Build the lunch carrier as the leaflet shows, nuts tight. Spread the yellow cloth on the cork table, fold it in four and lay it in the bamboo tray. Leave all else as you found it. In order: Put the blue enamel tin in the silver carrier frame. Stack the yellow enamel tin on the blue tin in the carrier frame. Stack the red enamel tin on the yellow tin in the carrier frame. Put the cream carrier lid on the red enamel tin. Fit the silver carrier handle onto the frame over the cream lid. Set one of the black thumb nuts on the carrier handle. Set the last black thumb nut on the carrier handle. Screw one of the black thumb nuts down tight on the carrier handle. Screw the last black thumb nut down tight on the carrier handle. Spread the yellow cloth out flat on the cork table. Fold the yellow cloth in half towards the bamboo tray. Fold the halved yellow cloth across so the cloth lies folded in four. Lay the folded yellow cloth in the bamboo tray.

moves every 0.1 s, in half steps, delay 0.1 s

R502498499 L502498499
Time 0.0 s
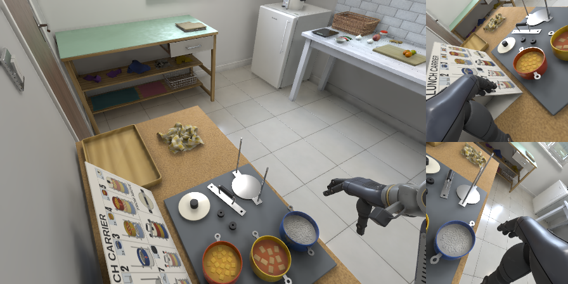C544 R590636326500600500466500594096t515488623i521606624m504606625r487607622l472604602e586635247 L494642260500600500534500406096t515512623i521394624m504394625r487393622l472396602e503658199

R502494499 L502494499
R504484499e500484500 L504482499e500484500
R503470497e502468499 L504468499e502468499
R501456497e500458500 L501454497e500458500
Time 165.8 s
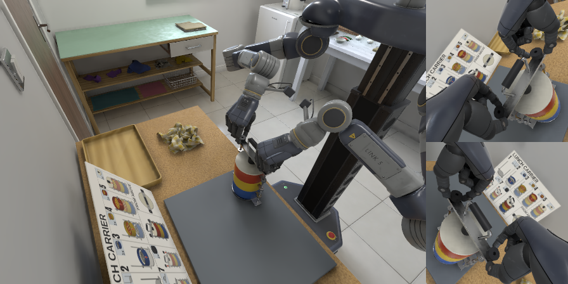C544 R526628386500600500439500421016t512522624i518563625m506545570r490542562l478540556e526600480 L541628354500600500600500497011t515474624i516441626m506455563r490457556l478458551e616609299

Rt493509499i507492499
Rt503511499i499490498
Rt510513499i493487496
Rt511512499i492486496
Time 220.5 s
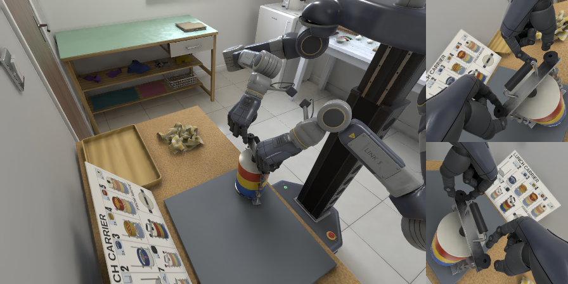C544 R528628387500600501439501421003t500532624i530555625m507544572r490541564l479540558e526601480 L541628355500600500600500496010t515472624i516440626m506455563r490457556l478458551e616609299

Ri496497499
Rt504500500
Rt503498500i497502500
Rt504498499i496503500
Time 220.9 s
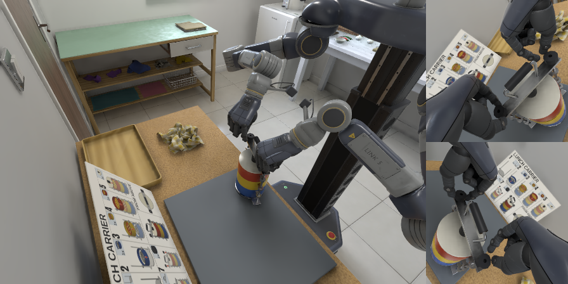C544 R528628387500600501439501421000t508537624i525549623m507544572r490541564l479540558e526601480 L541628355500600500600500496010t515472624i516440626m506455563r490457556l478458551e616609299

Rt505498499i495503500
Rt506499499i496502500
Rt506499499i496501500
Ri497501500
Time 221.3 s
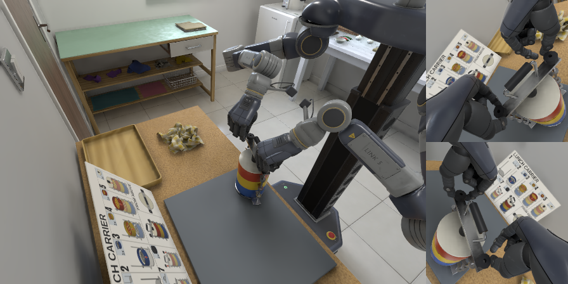C544 R528628387500600501439501421000t512535623i519552623m507544572r490541564l479540558e526601480 L541628355500600500600500496010t515472624i516440626m506455563r490457556l478458551e616609299

Rt502491501i497509502
Rt501488502i498512502
Rt501487502i498512502
Rt499491501i502507500
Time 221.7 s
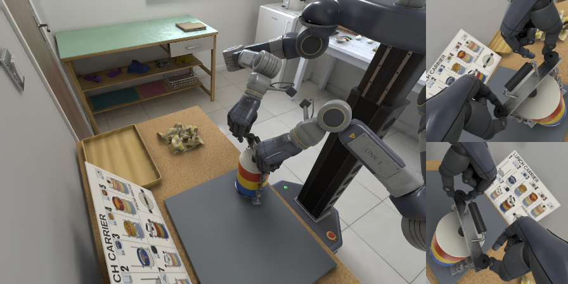C544 R528628387500600501439500421009t514529624i516561625m507544572r490541564l479540558e526601480 L541628355500600500600500496010t515472624i516440626m506455563r490457556l478458551e616609299

Rt492496500i508501500
Rt487501500i514496500
Rt485506500i513492500
Rt491508501i507492500
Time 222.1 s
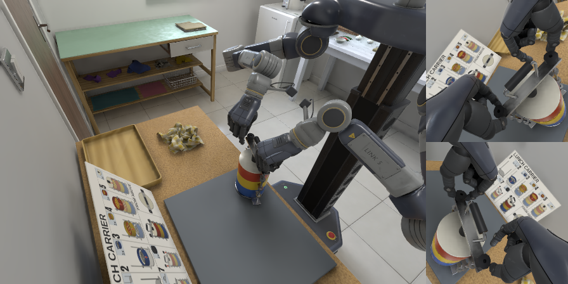C544 R528628387500600501439501421014t504524624i526563625m507544572r490541564l479540558e526601480 L541628355500600500600500496010t515472624i516440626m506455563r490457556l478458551e616609299

Rt499509500i500491499
Rt506509500i495491498
Rt508509499i494491498
Rt507503500i496496499 Lt502485496
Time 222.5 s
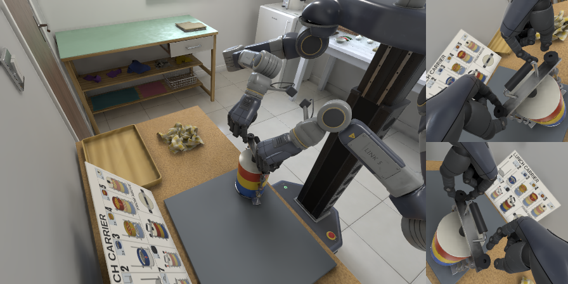C544 R528628387500600501439501421000t502535625i527552624m507544572r490541564l479540558e526601480 L541628355500600500600500496010t515472624i516440626m506455563r490457556l478458551e616609299

Rt505500500
Rt504497500i498502500
Rt504497499i497502499
Rt505498499i496502499
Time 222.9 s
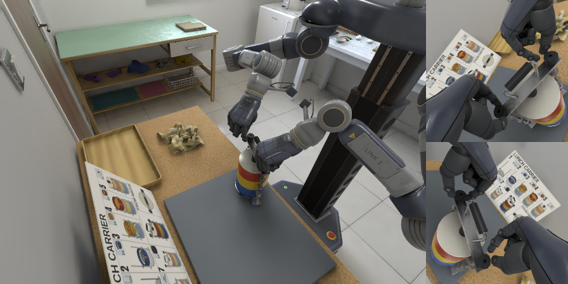C544 R528628387500600501439501421000t508537624i524549623m507544572r490541564l479540558e526601480 L541628355500600500600500496010t515472624i516440626m506455563r490457556l478458551e616609299

Rt506499499i496502500
Rt506499499i496502500
Ri496502501
Rt504499500
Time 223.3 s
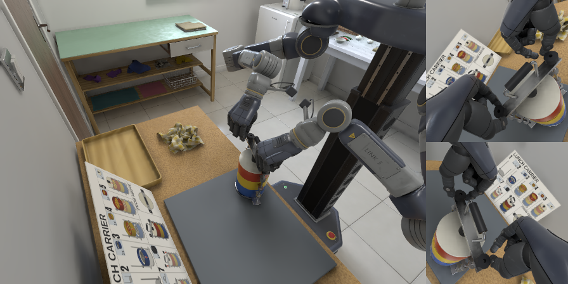C544 R528628387500600501439501421000t514535623i519552623m507544572r490541564l479540558e526601480 L541628355500600500600500496010t515472624i516440626m506455563r490457556l478458551e616609299

Rt501489502i497510503
Rt501486502i498512502
Rt500487501i499511501
Rt495493501i505505500
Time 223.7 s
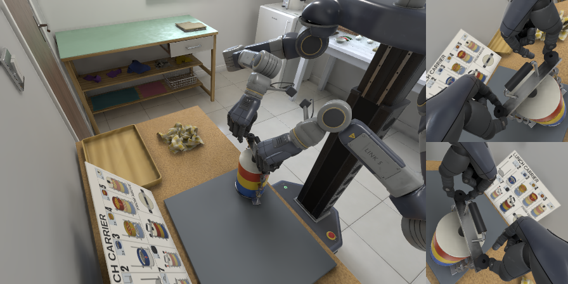C544 R528628387500600501439500421010t513527624i515562625m507544572r490541564l479540558e526601480 L541628355500600500600500496010t515472624i516440626m506455563r490457556l478458551e616609299

Rt489499501i512499500
Rt485504501i515494500
Rt489508500i511492500
Rt496509499i503492499
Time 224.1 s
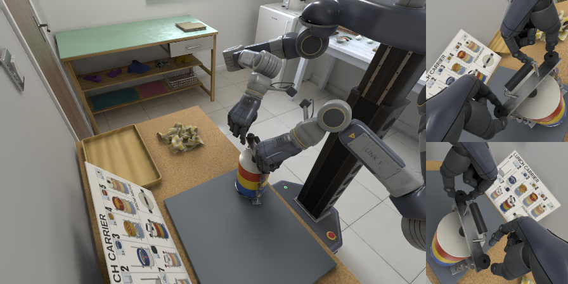C544 R528628387500600501439501421014t503524625i526563626m507544572r490541564l479540558e526601480 L541628355500600500600500496010t515472624i516440626m506455563r490457556l478458551e616609299

Rt504509499i496491498
Rt508509500i494490498
Rt508504501i496494499
Rt505501500i497498499
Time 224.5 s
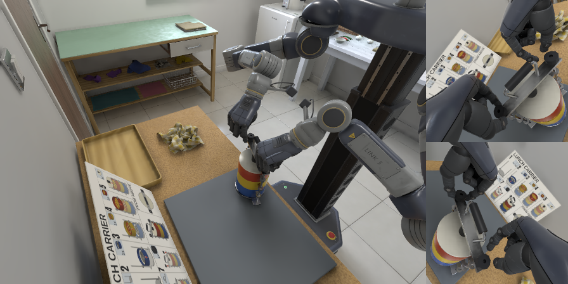C544 R528628387500600501439501421000t504536624i526550624m507544572r490541564l479540558e526601480 L541628355500600500600500496010t515472624i516440626m506455563r490457556l478458551e616609299

Rt504499499
Rt504498499i497502500
Rt505498499i497502500
Rt505498499i495502500
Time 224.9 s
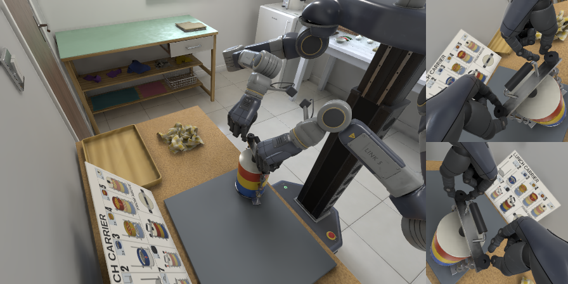C544 R528628387500600501439501421000t510536624i523550623m507544572r490541564l479540558e526601480 L541628355500600500600500496010t515472624i516440626m506455563r490457556l478458551e616609299

Rt505499499i495502500
Rt505499499i496502500
Ri497501500
Rt502490502i498509502
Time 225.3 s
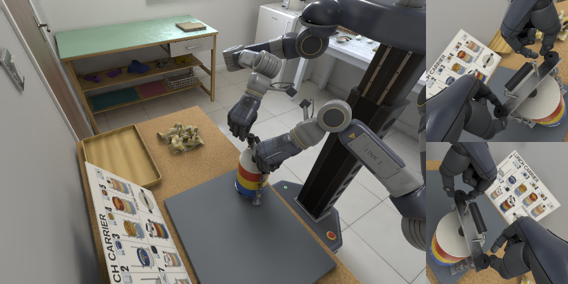C544 R528628387500600501439501421000t514535623i518552623m507544572r490541564l479540558e526601480 L541628355500600500600500496010t515472624i516440626m506455563r490457556l478458551e616609299

Rt501487502i498512502
Rt501487502i498512502
Rt497491501i502506501
Rt491497500i509500500
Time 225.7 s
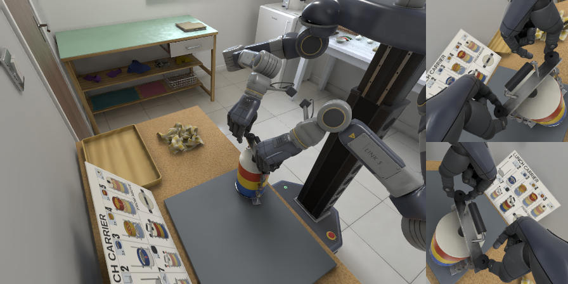C544 R528628387500600501439500421012t514527624i516563625m507544572r490541564l479540558e526601480 L541628355500600500600500496010t515472624i516440626m506455563r490457556l478458551e616609299

Rt486502500i514495500
Rt486507500i513493500
Rt493508500i506492499
Rt501509500i499491499
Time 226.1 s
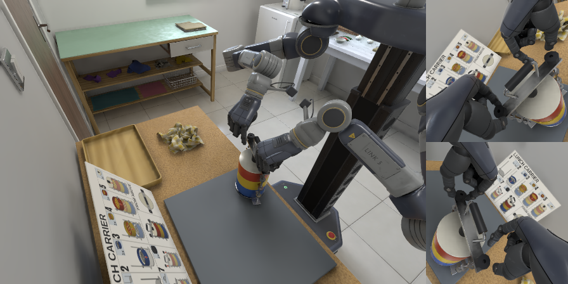C544 R528628387500600501439501421011t501526624i529561626m507544572r490541564l479540558e526601480 L541628355500600500600500496010t515472624i516440626m506455563r490457556l478458551e616609299

Rt507509500i495490498
Rt509506500i495493498
hold
Rt505500500i498500500
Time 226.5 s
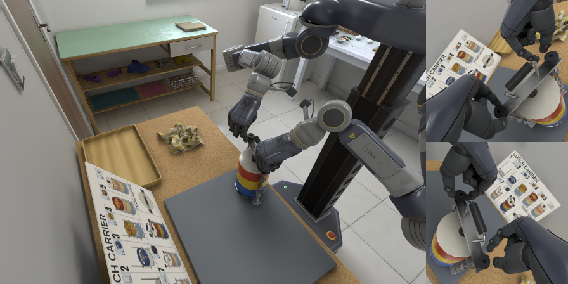C544 R528628387500600501439501421000t504536624i526550624m507544572r490541564l479540558e526601480 L541628355500600500600500496010t515472624i516440626m506455563r490457556l478458551e616609299

Ri498502500
Rt504498499i497502500
Rt505498499i496502499
Rt506498499i495502500
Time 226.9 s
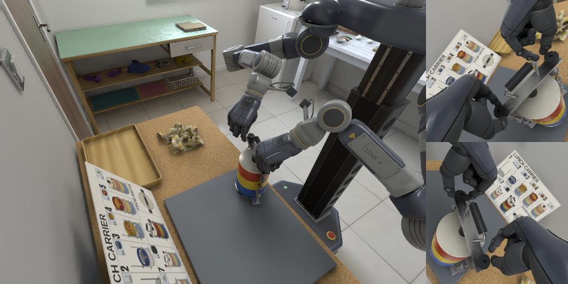C544 R528628387500600501439501421000t510536624i523550623m507544572r490541564l479540558e526601480 L541628355500600500600500496010t515472624i516440626m506455563r490457556l478458551e616609299

Rt505499499i495502500
Rt504499500
Rt502499500
Rt502495501i499504501
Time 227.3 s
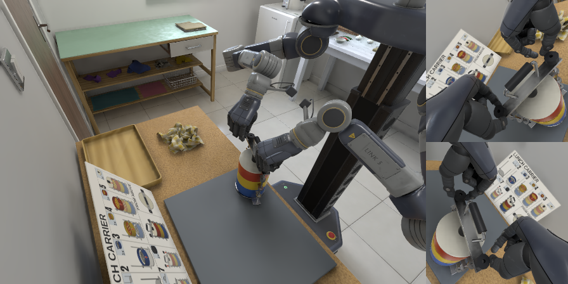C544 R528628387500600501439501421000t514535623i517552623m507544572r490541564l479540558e526601480 L541628355500600500600500496010t515472624i516440626m506455563r490457556l478458551e616609299

Rt501489501i498510502
Rt501486501i498513502
hold
Rt501493501
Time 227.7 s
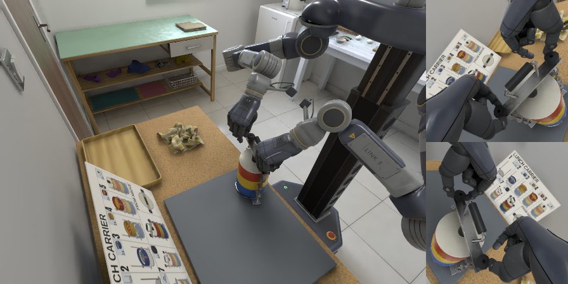C544 R528628387500600501439500421012t514527623i515563625m507544572r490541564l479540558e526601480 L541628355500600500600500496010t515472624i516440626m506455563r490457556l478458551e616609299

Ri500501500
Rt500496501i501500500
Rt501500500i500501500
Ri500503500m500500502r500500501
Rt501500501l500500501
Rt502498501i500504500r500499501
R504490499t502495501i499504500r500499501
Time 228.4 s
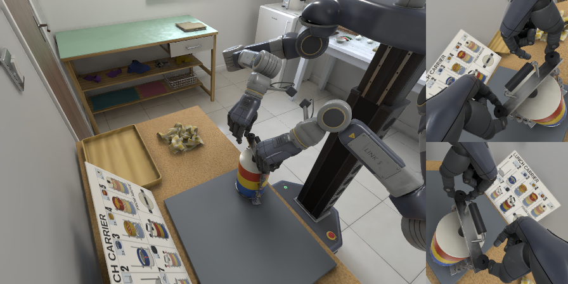C544 R528628387500600501439501421015t513526624i516568625m507544574r490541565l479539559e526601480 L541628355500600500600500496010t515472624i516440626m506455563r490457556l478458551e616609299

R504476499t502494501
R511472501t502494500
R521478506t502496500i500501500e492484496
R528488507t500499500
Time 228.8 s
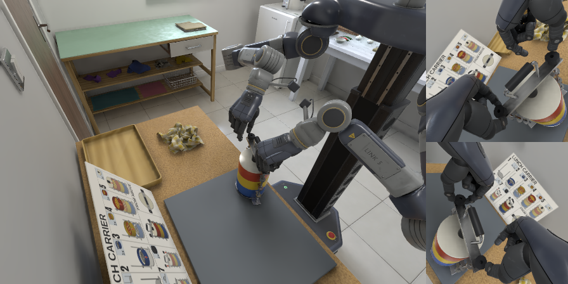C544 R529624387500600501439501421022t515520624i515571625m507544574r490540566l479540559e524599479 L541628355500600500600500496010t515472624i516440626m506455563r490457556l478458551e616609299

R530498509t499501500
R526508508t499502500
R514516504
R507522502
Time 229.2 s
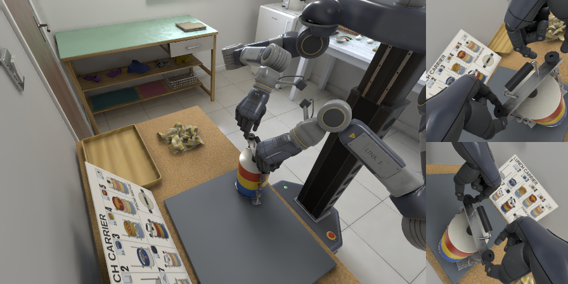C544 R534624389500600501439500421022t515520624i515572625m507544574r490540566l479540559e524599479 L541628355500600500600500496010t515472624i516440626m506455563r490457556l478458551e616609299

R504522499
R504514499
hold
hold
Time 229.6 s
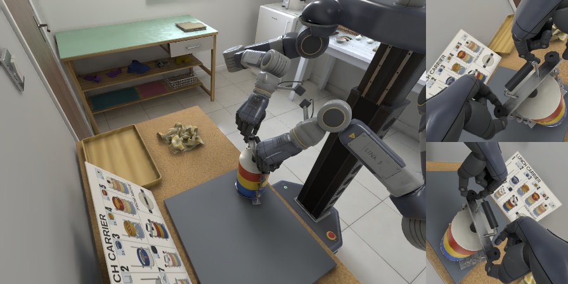C544 R535628389500600501439501421022t515521624i515572625m507544574r490540566l479540559e526601480 L541628355500600500600500496010t515472624i516440626m506455563r490457556l478458551e616609299

Rt500501500
Rt500505500i500496500 Lt501481494i504523490
Lt501480494i504524490
R502500499t500505500i500496500
Rt500504500i500496500
Rt500499500i500496500
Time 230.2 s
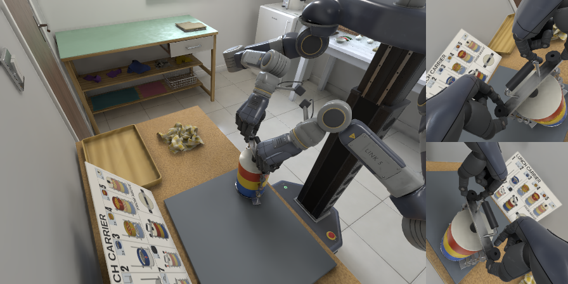C544 R535628389500600501439501421016t515525624i515569625m507544574r490540566l479540559e526601480 L541628354500600500600500496009t515472624i520441626m506455563r490457556l478458551e616609299

Rt500499500i500496500 Lt502480493i498523490
Ri500496500
Ri500496500
Ri500496500 Lt505480494i503522491
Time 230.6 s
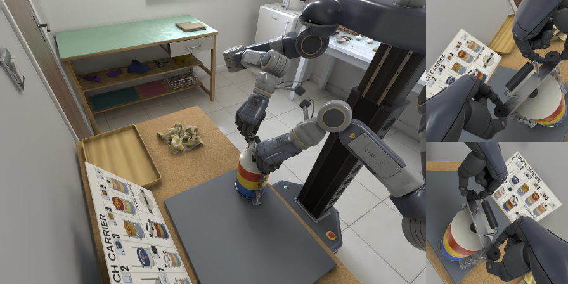C544 R535628389500600501439501421014t515525625i515564625m507544574r490540566l479540559e526601480 L541628355500600500600500496009t514472624i517441626m506455563r490457556l478458551e616609299

Rt500505499i500497499
Rt501512497i502490497m500499498r500500498l500500498 Li501523490
Rt502520494i503484493m500500497r500500497 Lt503479493i494524489
Rt503523493i504481492l501500497
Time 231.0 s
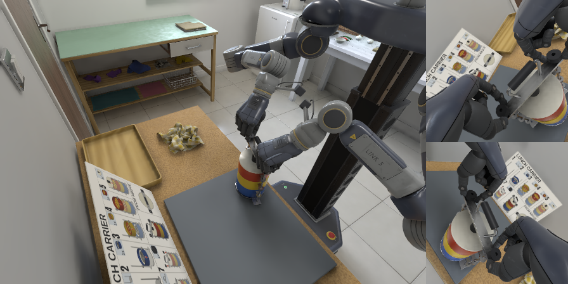C544 R535629388500600501439501421011t514526624i516561625m507544573r491540566l479540559e526601480 L541628354500600500600500497009t517472624i527442626m506455563r490457556l478458551e616609299

R503498501i503481492m500500497r500500497 Lt507479493i500522490
Ri503479492m500500497r500500497l501501498 Li504521491
Rm500500497l500500498
Rm500500497r500500497l500500498
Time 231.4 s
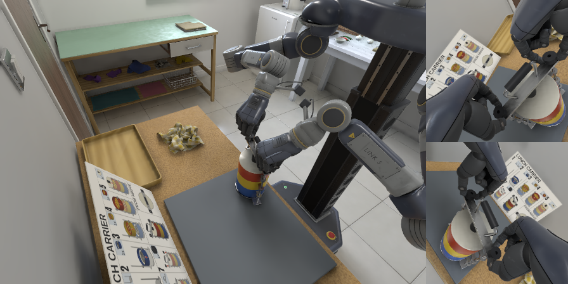C544 R535629389500600501439500421008t515529624i516561625m507544570r491540562l479540556e526601480 L541628355500600500600500496010t513473624i517441626m506455563r490457556l478458551e616609300

hold
Rm500500497r499500497l500501498
R504498501500506500500 L502498499500504500500t509478493
R504498501500514500500m500500497r500501498l500501498 L502498499500514500500
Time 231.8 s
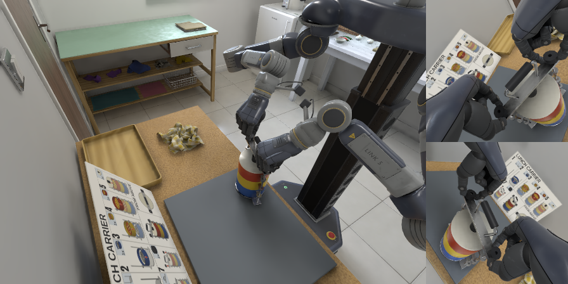C544 R535629389500600501438500421008t515529624i517561625m507544566r490540558l479540553e526601480 L541628355500600500600500495009t514473624i518441626m506455563r490457556l478458551e616609299

R502498499500520500500 L502498499500520500500
R503498501500522500500 L503500501501520502500
R503498501500522500500t506521494m500501499r499501499l500501499e487498475 L503500501501520502500e510494492
R503500501501520502500 L503500501500520500500
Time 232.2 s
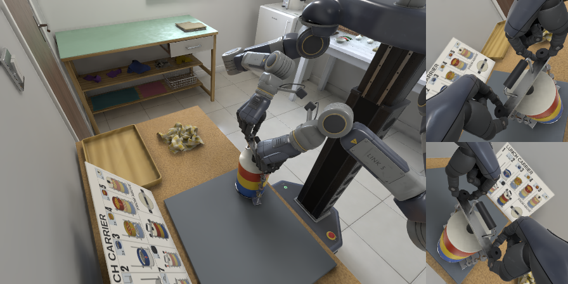C544 R535628389500600500429500429008t513529624i518561625m507544564r491541557l478541552e525602477 L541628355500600500599500483010t516473624i518441626m506455563r490457556l478458551e618609299

R503500501503520501500 L503500503500520500500
R501500502502520499500t507521493r500502499 L503500503500520500500
R501500502500516500500 L503500503500514500500
L503500503500506500500
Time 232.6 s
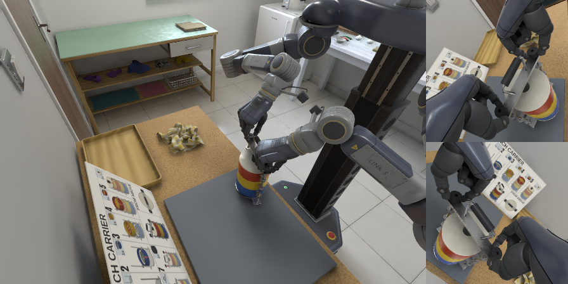C544 R535629388500600501419501442008t515530624i518560625m507545563r490542556l478542551e523602471 L541628354500600500594500467010t519473624i517441626m506455563r490457556l478458551e620607297

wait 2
Rt503514496i500486495 Lt501485496i501516494
R501498504t501504499i500496499 Lt500496499i500505499
Rt500499500i500501500 L503498503t500501500i500499500
Rt500498500i501502500 Lt501502500i501498500
Rt500497500i500503500 Lt501503500i501497500
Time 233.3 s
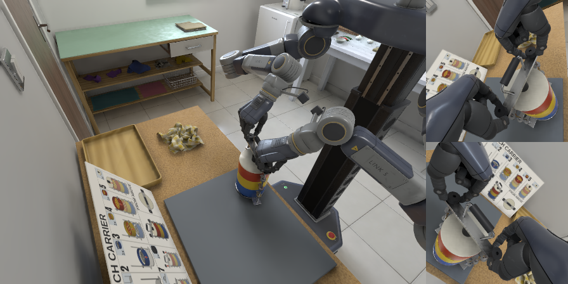C544 R535628388500600501417500444009t515529624i517562625m507545563r490543556l478542551e523603469 L541628355500600500594500466011t519473624i516439626m506455563r490457556l478458551e620607297

Rt500496500i500504500m500500501 Lt500504500i500496500m500500501r500500501
Rt500493500i499508500m500499505r500499502l500500503 Lt498507500i499489499m500501505r500501502l500501501
Rt500495500i498508500m500498507r500498506l501498505 Lt497504500i498491499m500500506r500502506l501502505
Ri498505500m500498508r500498505l501497505 Lt497501500m500500506r500501504l500502504
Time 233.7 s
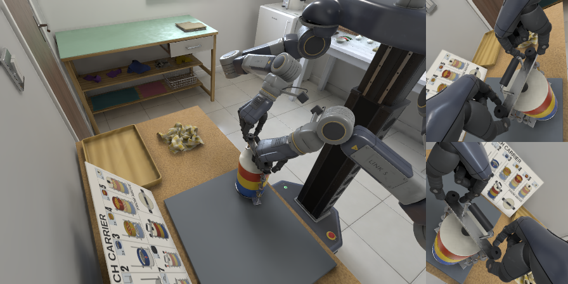C544 R535628389500600501417500444016t515525624i518567625m507545564r490543556l478542551e523603470 L541628355500600500594500466018t519478624i517434626m506456564r490457556l478458551e620607297

Rm499500506r500497504l501498504 Lm500500506r500501506l501501506
Ri499500500m499501504r500498503l500500503 Lt498499500m500501505r500501505
Rr500499503l500500502 Li500501500m500500502r500501505l501500504
R503492501l500500502 L501492502m500500502r500500502l500500502
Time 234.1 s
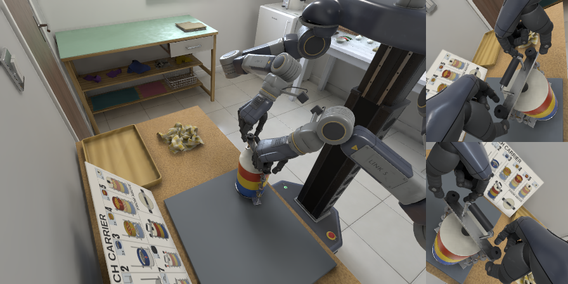C544 R535628389500600501417500444021t515522624i516572625m506543573r490539562l479539557e523603470 L541628355500600500594500466022t516479624i515427625m506456572r490459563l479461557e620607297

R503472501m500500501r500500502e490480489 L501468502r500500501
R501452502r500501502e478454486 L503442497
R493438504e472428499 L509430484500498500500
R482436510500498500500e479420520 L520434470500492500500
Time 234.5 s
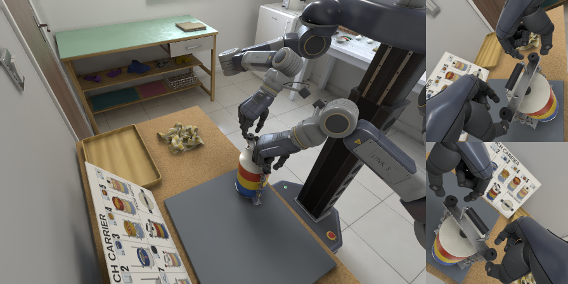C544 R535623389500600501417500444021t515522624i515572625m506544574r490539565l478539559e520598468 L541622355500600500594500466022t515479624i515428625m506456574r490460566l478461559e617604296

R465448520500488500500e502450556 L530454450500478500500
R447466531500476500500 L537476435500468500500
R436482536500472500500 L542490425500464500500
R432494538498474501500 L546496417500464500500e573506490
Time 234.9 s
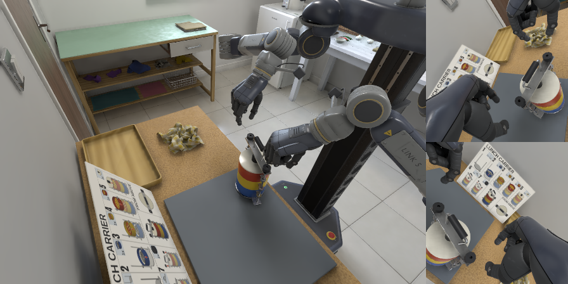C544 R529613392500600501421500438021t515522624i515572625m506544574r490540566l478539559e520587478 L546612346499600500597501477022t515479624i515428625m506456574r490460566l478461559e623599292

R439500533498478501500 L547500414499464498500e573506492
R454500526500482500500 L544500418499464498500e567508499
R475498515500490500500 L539500428500468500500e556510504
L531498443500476500500e544508504
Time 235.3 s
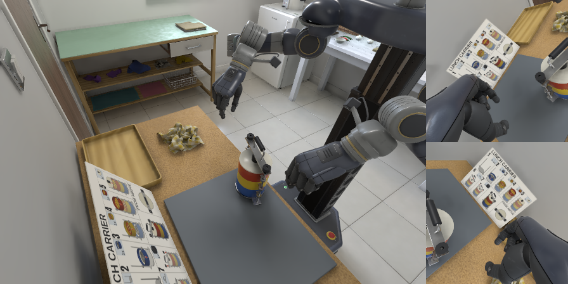C544 R514611400500600500435500424021t515522624i515572625m506544574r490540566l478539559e529592491 L557611326500600500600500507022t515479624i515428625m506456574r490460566l478461559e639601291

L520500470497488499500e522500501
L506500492497496499500
hold
hold
